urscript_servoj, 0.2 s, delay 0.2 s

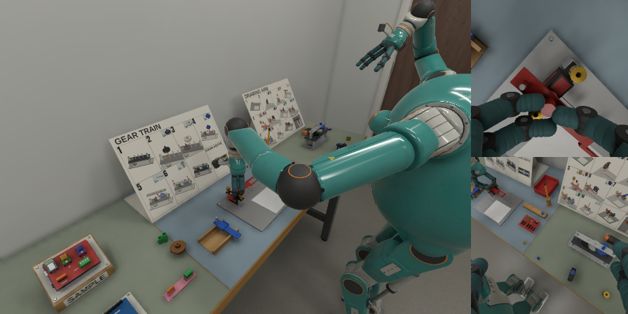R joints 66 91 13 136 -56 90 -48, 287 -199 405, 45 44 -78, 61 -79 -9, 126, tips 0 -75 146, 12 74 147, -12 74 147. L joints 50 74 -34 96 -100 93 -19, 462 398 60, -1 0 -100, 66 -75 0, 0, tips 0 11 130, 12 -12 131, -12 0 127. Torso joints 465. Base. Camera 30 897 589, 57 -64 -51, -76 -65 -2
servoj([1.1467, 1.5947, 0.2250, 2.3804, -0.9827, 1.5701, -0.8361]) # right
rq_move(0) # right
set_thumb([0.000, -0.075, 0.146]) # right
set_index([0.012, 0.074, 0.147]) # right
set_middle([-0.012, 0.074, 0.147]) # right
servoj([0.8757, 1.2898, -0.5962, 1.6834, -1.7404, 1.6244, -0.3335]) # left
rq_move(255) # left
set_thumb([0.000, 0.011, 0.130]) # left
set_index([0.012, -0.012, 0.131]) # left
set_middle([-0.012, 0.000, 0.127]) # left
set_torso([0.465])
set_base([0.000, 0.000, 0.0000])

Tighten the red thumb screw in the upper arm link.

servoj([1.1497, 1.5960, 0.2222, 2.3799, -0.9824, 1.5691, -0.8362]) # right
servoj([0.8546, 1.2540, -0.5440, 1.6716, -1.7775, 1.6609, 0.3569]) # left
rq_move(241) # left
set_thumb([0.000, 0.015, 0.129]) # left
set_index([0.012, -0.016, 0.131]) # left
set_middle([-0.012, -0.004, 0.127]) # left
set_base([0.000, 0.000, 0.0001])
